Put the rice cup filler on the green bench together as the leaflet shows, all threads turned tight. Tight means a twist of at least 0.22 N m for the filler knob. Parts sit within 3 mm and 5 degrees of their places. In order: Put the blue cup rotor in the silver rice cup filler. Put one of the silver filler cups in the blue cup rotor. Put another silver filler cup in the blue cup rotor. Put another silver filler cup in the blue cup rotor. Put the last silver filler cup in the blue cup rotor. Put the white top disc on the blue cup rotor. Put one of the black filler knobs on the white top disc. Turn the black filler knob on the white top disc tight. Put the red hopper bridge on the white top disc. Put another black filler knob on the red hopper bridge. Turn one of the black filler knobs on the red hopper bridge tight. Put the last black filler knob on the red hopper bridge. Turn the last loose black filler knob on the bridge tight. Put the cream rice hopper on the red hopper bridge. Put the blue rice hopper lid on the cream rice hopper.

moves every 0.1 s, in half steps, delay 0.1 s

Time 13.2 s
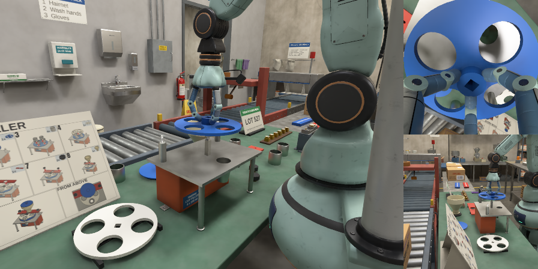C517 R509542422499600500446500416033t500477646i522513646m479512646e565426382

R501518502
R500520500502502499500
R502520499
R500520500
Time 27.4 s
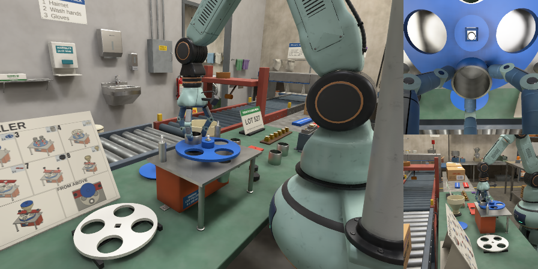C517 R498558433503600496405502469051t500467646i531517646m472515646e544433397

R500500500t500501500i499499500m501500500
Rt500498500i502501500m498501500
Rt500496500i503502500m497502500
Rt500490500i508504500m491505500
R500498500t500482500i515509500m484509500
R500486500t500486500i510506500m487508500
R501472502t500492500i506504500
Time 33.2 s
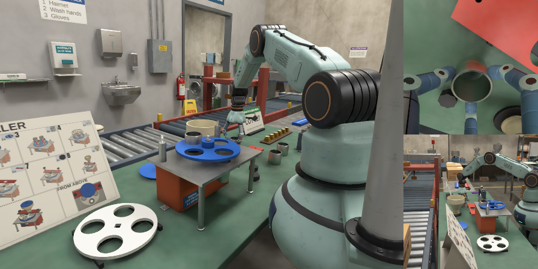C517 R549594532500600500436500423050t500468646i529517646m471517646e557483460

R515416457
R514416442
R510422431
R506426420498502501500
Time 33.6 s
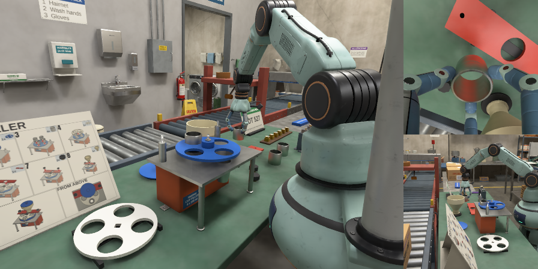C517 R551577523500600501436501423050t500468646i529518646m471517646e559466451

R500434413
R494440409
R488446405
R486452403
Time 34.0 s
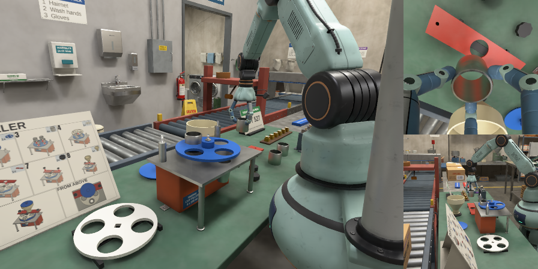C517 R551562504500600501435501424050t500468646i529518646m471517646e560448434

R481456403
R479460402
R473466399497502499500
R469470399
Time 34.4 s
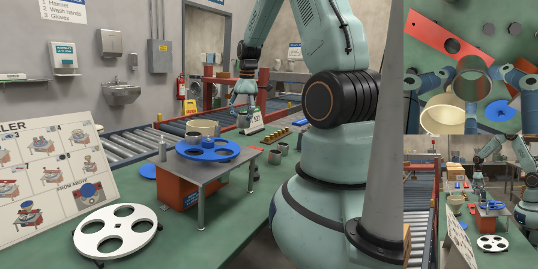C517 R547553483500600501435501424050t500468646i529518646m471517646e560436416

R465474400
R461478399498500501500
R456482399
R453486400
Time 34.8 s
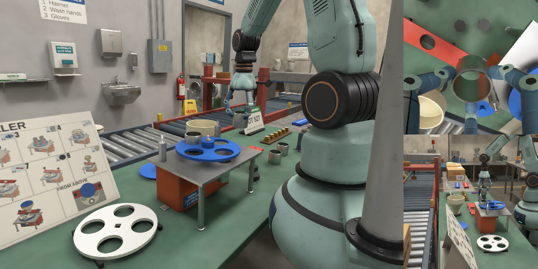C517 R540547461500600501434501425050t500468646i529518646m471517646e561429397

R446492406498502501500i487491495
R442498412
R442506429
R446514447
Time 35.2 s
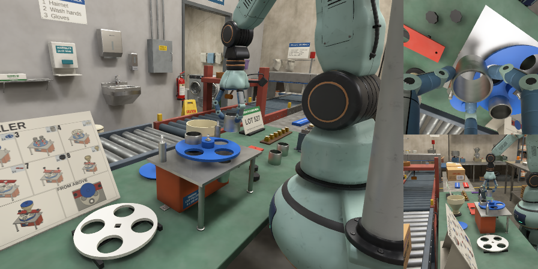C517 R529545441501600501433501425050t500468646i529517646m471517646e564426385

R460522470
R478524486
R490514497
R497504499
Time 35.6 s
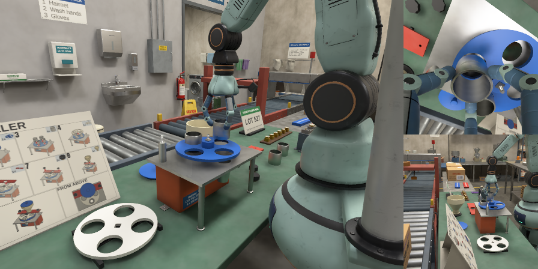C517 R520549433501600501433501425050t500468646i529517646m471517646e562426386

hold
hold
R498500501
R498504501
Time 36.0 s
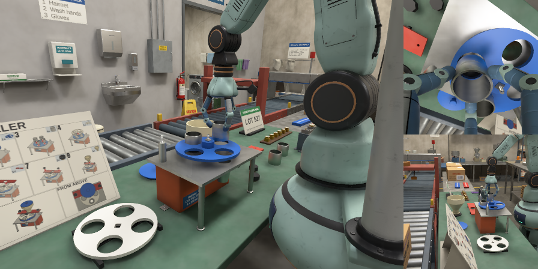C517 R520550433500600500433500425050t500468646i529517646m471517646e561426386

R500510500
R500512500
R500510500
R499508498
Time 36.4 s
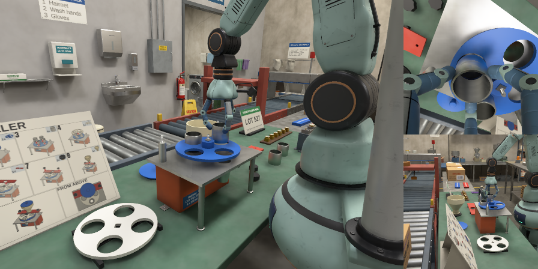C517 R520552433500600500433500425050t500468646i529517646m471517646e560427388

R500510500
R498512501
R500512500
R500510500
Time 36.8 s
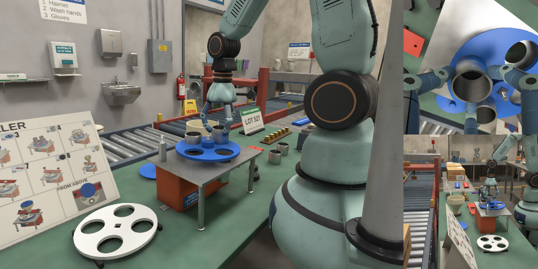C517 R520554433500600500433500425050t500468646i529517646m471517646e559427389

R500510500
R500512500
R500512500
R500510500
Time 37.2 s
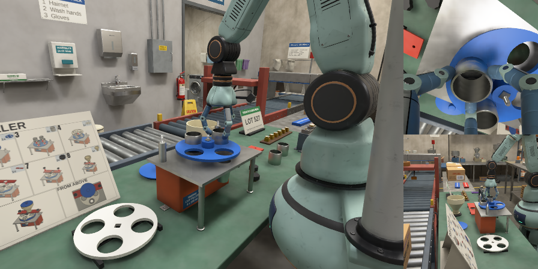C517 R520557433500600500433500425050t500468646i529517646m471517646e557428391

R500510500
R500510500
R500510500
R500508500
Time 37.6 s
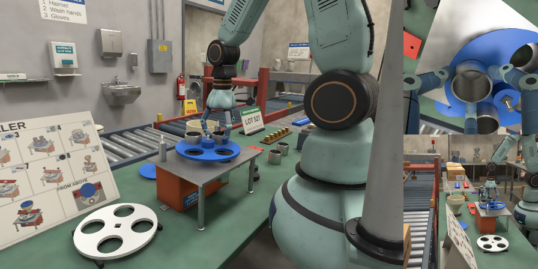C517 R520559433500600500433500425050t500468646i529517646m471517646e556428392

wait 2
R500502500t500506498i493496498m506496498
R500500500t500499500i500500501m501500500
Rt500498500i502501500m498501500
Rt500496500i504502500m497502500
Rt500489500i509505500m491505500
R500498500t500482500i515508500m485509500
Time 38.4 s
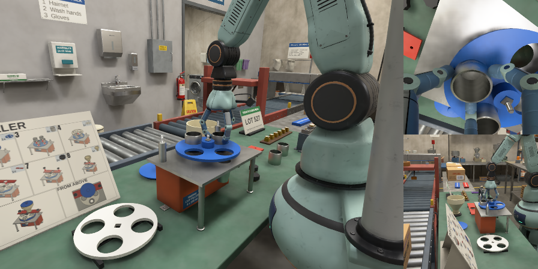C517 R520559433500600500433500425055t500465646i531518646m469518646e556429392

R500488500t500486500i511506500m488507500
R501476502m493504500
R506456506
R514442516
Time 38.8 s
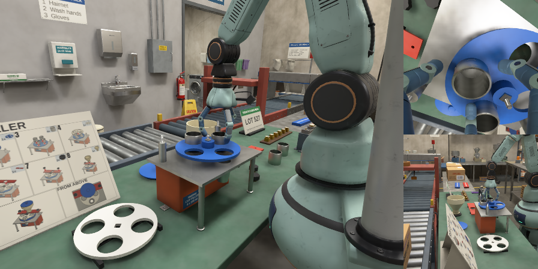C517 R520557433500600500433500425085t500449646i544525647m457525646e557428391

R531442540500498500500
R545450563
R553464575500496500500
R559476579
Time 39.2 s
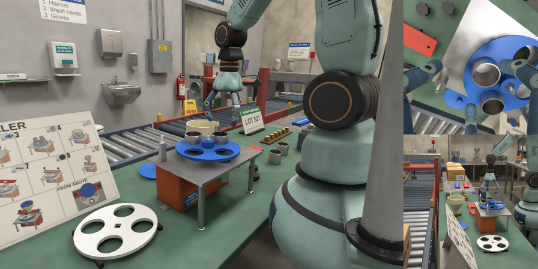C517 R526545441500600500434500425086t500449646i544525646m456526646e563426386

R559486579499498498500
R560492581501496497500
R560500583501496497500
R562506580501496497500
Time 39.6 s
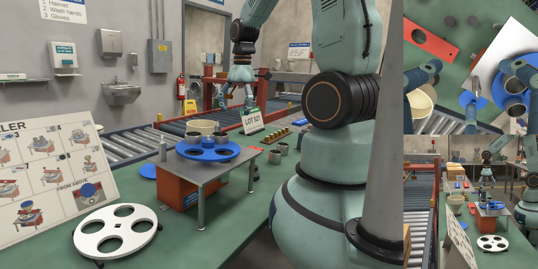C517 R539541458499600500436499423086t500449646i544525646m456526646e563427392

R560514581
R553520575502498499500
R545528563
R533532546502498499500
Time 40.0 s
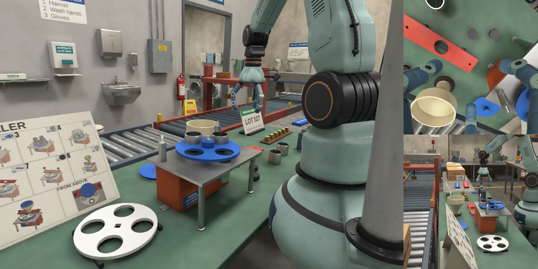C517 R552543475499600500438499422086t500449646i544525646m456526646e563431405

R520530527
R508524512
R503514503
hold
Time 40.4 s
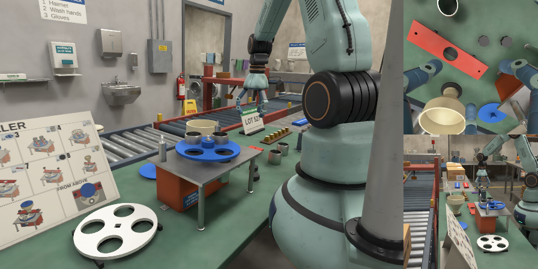C517 R557549482500600500439500421086t500449646i544525646m456526646e564434413

hold
R500500500 B499500500
B491503501
B477507502
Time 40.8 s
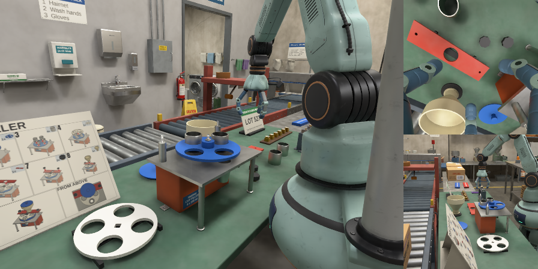C517 R557550482500600500439500421086t500449646i544525646m456526646e564434413

B466511503
B465511503
B474508503
hold
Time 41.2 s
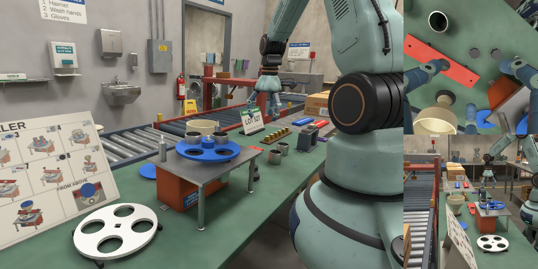C517 R567549471500600501439500421086t500449646i544525646m456526646e573434404

hold
hold
hold
hold
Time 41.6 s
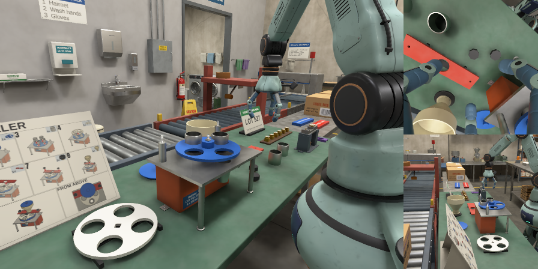C517 R566550472500600500439500420086t500449646i544525646m456526646e575434403

hold
hold
R506502513
R519504523
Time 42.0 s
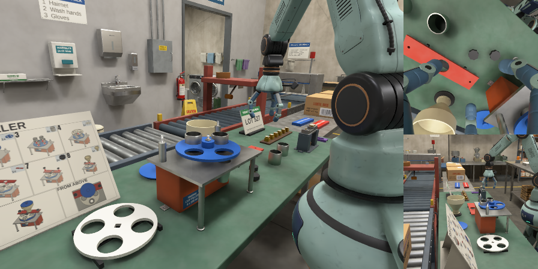C517 R567550472500600501439500420086t500449646i544525646m456526646e575434403

R532516542
R542530560500498500500
R551544573500496500500
R557550578500496500500
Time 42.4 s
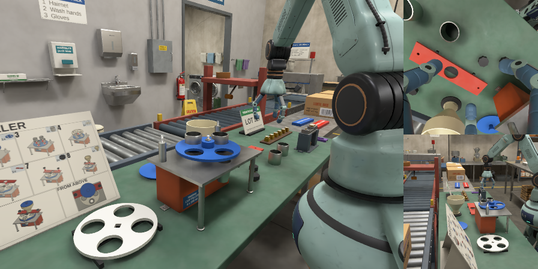C517 R575554482500600500440500420086t500449646i544525646m456526646e576438411

R559554579502496499500
R557556578502496499500
R556558576502496499500
R557560578502496499500
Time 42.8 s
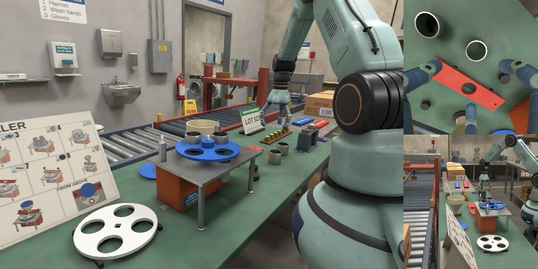C517 R587566499499600499443499418086t500449646i544525646m456526646e581449428

R556560576502496499500
R553562573502496499500
R544556561
R536550549501498497500
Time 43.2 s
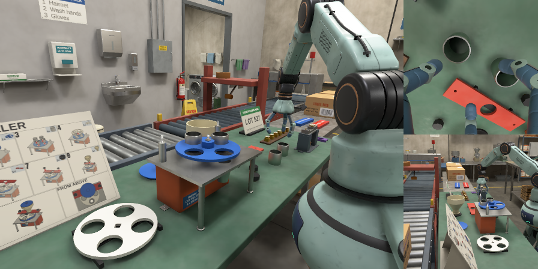C517 R599579514499600499445499416086t500449646i544525646m456526646e588466442

R522538533
R511526519
R505512509
R503504501
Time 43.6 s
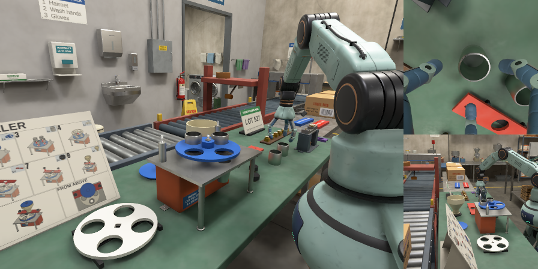C517 R603587521500600499446499416086t500449646i544525646m456526646e591477448

hold
hold
R503508497t500505500i495498500m504497500
R506516494
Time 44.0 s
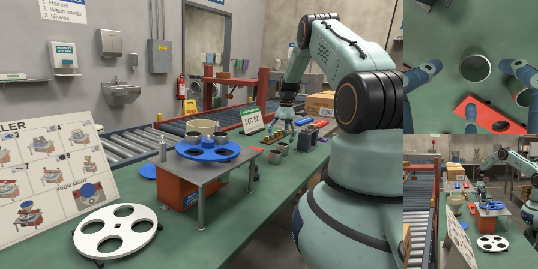C517 R604587521500600500446500416086t500449646i544525646m456526646e592477449

R506524492t500505500m504497500
R506530492503498501500t500505500i496497500m504498500
R503530497t500505500i496497500m504498500
R502528499500500500500t500505500i496497500m504498500
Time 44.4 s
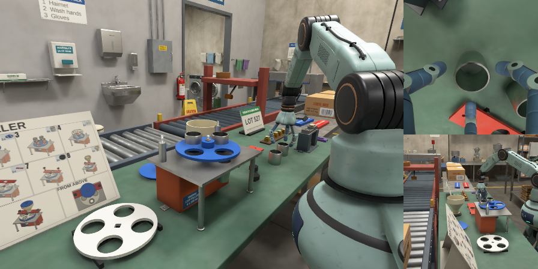C517 R605593519500600500446500416074t500455647i539523646m461522646e592479449

R500522500t500505500i496498500m504498500
R500516500t500505500i496498500m504498500
Rt500505500i496498500m504498500
Rt500505500i496498500m504498500
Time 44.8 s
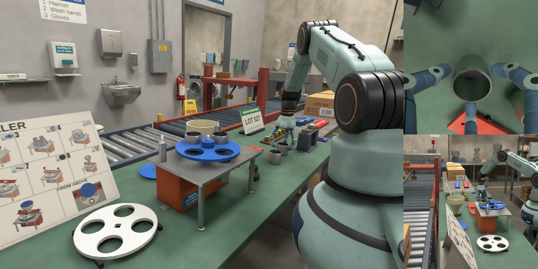C517 R605597519500600500446500416063t500461647i534520647m465520646e593482450

Rt500505500i496498500m504498500
R500500500t500505500i496497500m504498500
Rt500505500i496497500m504498500
Rt500499500i500499500m504497500
Rt500502499i497498499m502498499
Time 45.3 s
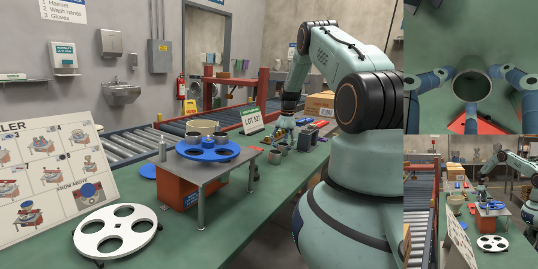C517 R605597519500600500446500416053t500466647i531518647m470518647e593482450

Rt500507498i491495497m508495498
R500498500t500512496i486492495m512493496
R500486500t500512496i485492495m513492495
R498470494
R494452477500498500500
R489438455m513493496
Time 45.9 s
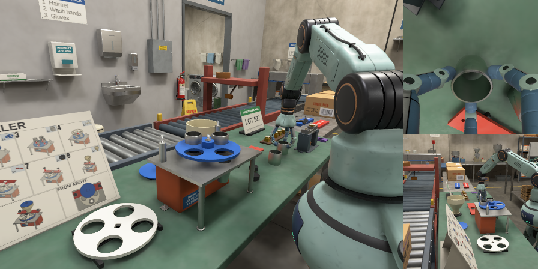C517 R605594518500600500446500416050t500468646i529517646m471517646e592479449

R480430437500496500500
R474430424498494501500
R469432418498492501500
R464438415498492501500
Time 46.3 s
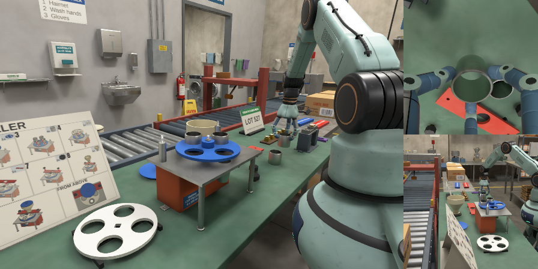C517 R601580506500600501449501414050t500468646i529517646m471517646e589462439

R460442414498492501500
R457446413497492499500
R453450415497492499500
R451452413498492501500
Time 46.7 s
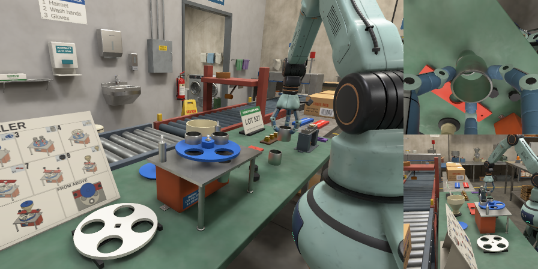C517 R593567487500600501454501411050t500468646i529517646m471517646e584445423

R448456412498492501500
R444460412498490501500
R440464413496490501500
R439468415496490501500
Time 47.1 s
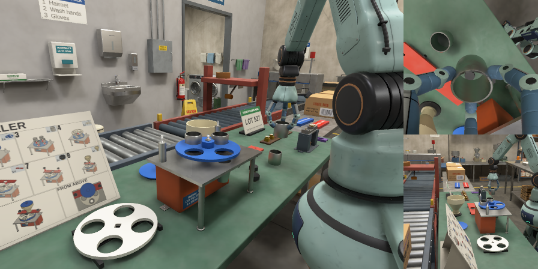C517 R581557468500600501460501409050t500468646i529517646m471517646e579434405

R434470415498492501500
R431474416498492501500
R429478419498492501500
R426480420498490501500
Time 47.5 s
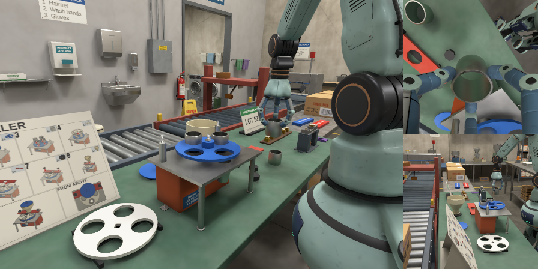C517 R567551450500600501466501406050t500468646i529517646m471517646e576428387

R424484423498490501500
R423486423498492501500
R419490424499492503500
R415494426497492503500
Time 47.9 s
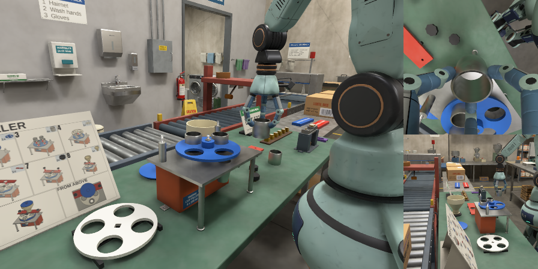C517 R551547433501600501472501404050t500468646i529517646m471517646e577426374

R412498431497494503500
R412502435498494501500
R420506445498494501500
R432508456499496503500
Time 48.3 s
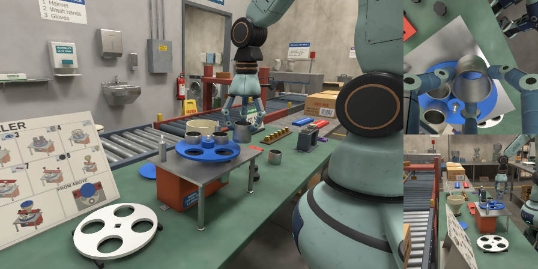C517 R533547418501600501477501403050t500468646i529517646m471517646e577425371

R450512471499496503500
R467514484
R485508493
R495502498
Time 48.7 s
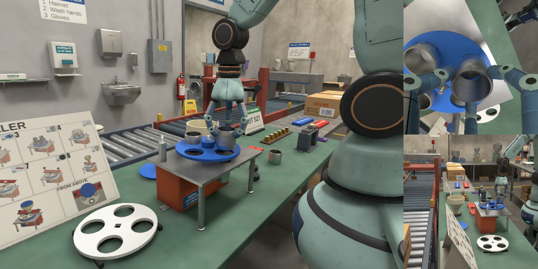C517 R522549412501600501480501402050t500468646i529517646m471517646e572426374

hold
hold
R500502500499500503500
R501508502497500503500
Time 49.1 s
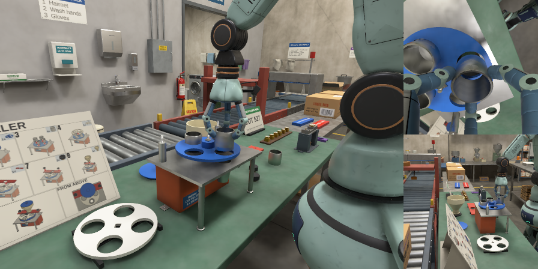C517 R521550411500600500480500402050t500468646i529517646m471517646e571426374

R501510502
R501510502498500501500
R501510502
R500510500
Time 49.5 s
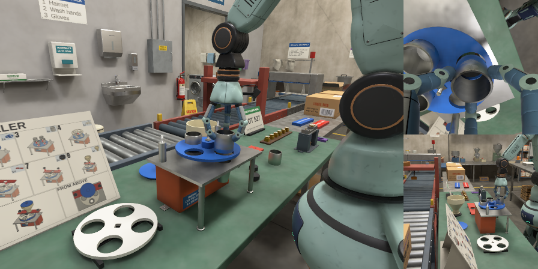C517 R521551412499600499480498402050t500468646i529517646m471517646e570427375

R500510500501500502500
R500512500
R500512500
R500510500
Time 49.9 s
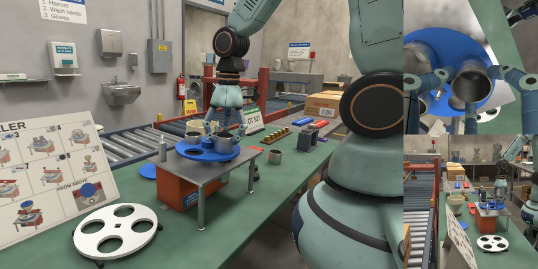C517 R521554412498600499480498402050t500468646i529517646m471517646e569427376

R500510500
R500512500t500510497m514492495
R500512500
R500510500
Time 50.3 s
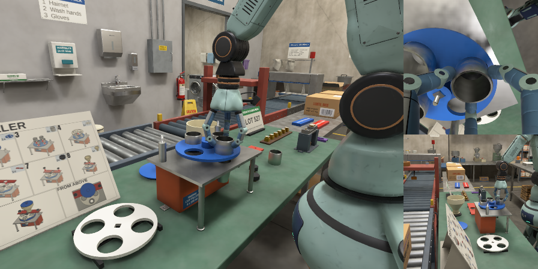C517 R521556412498600499480498402050t500468646i529517646m471517646e567428377

R500510500
R500510500
R500510500
hold
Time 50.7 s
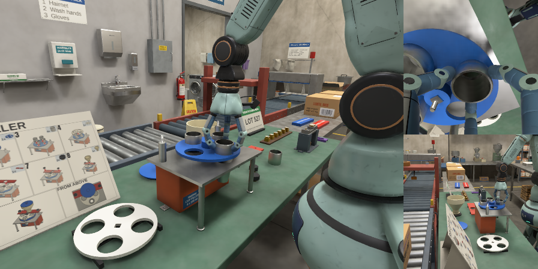C517 R521559412498600499480498402050t500468646i529517646m471517646e565428379

hold
R500502500
hold
Rt500509498i488492497m513493496
Rt500504499i495496498m506497498
R500500500t500499500i501500500m499500500
Rt500497500i502501500m498501500
Rt500496500i504502500m496502500
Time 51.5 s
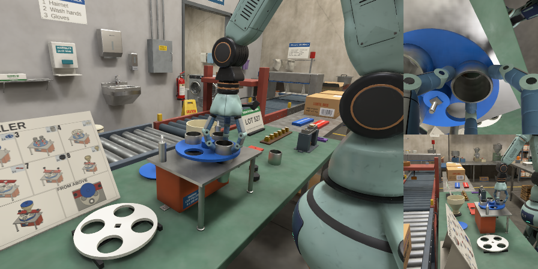C517 R521559412498600499480499402052t500468646i530517646m470518646e565429379

Rt500486500i511507500m489506500
Rt500483500i514508500m486508500
R500490500t500487500i510506500m489506500
R502476499
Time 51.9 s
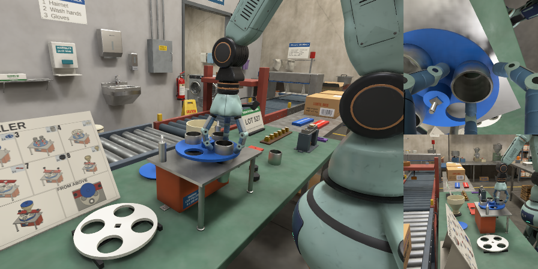C517 R521559412498600499480498402073t500456646i539522646m461522646e565429379

R510458509500504500500
R522444526499510498500
R539450550499518498500
R555470572500528500500t500499500
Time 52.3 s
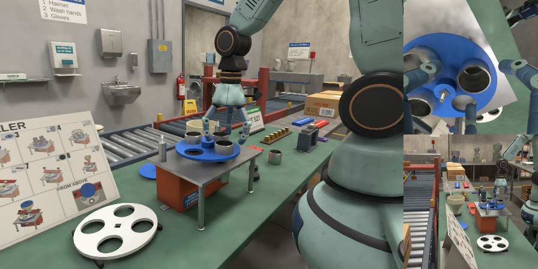C517 R523551414498600499476498403085t500450646i544525646m456525646e571427375

R566490585500534500500
R568504586499536498500
R567514585499536498500
R564520581501536497500
